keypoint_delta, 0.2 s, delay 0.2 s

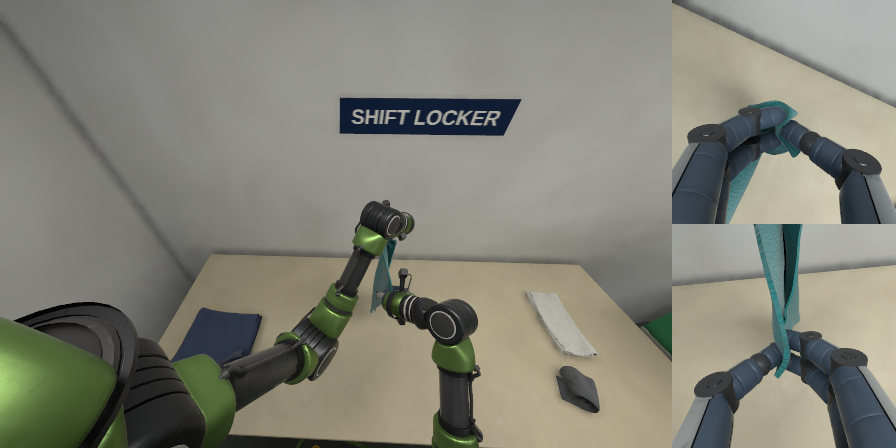R 161 595 357, 3 72 70, 100 0 -3, 0, tips 0 -7 146, 12 4 147, -12 4 147. L 178 534 527, 2 88 48, 96 -15 24, 0, tips 0 6 142, 12 -8 144, -12 -8 144. Base. Head 15 42. Camera 1810, 0 67 74, 100 0 0

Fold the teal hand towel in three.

R510456501498526467498526467t500525485i500481490m500481489 L502512516497515471497513470t500486492i500511495m500512495 B500500500 E501500
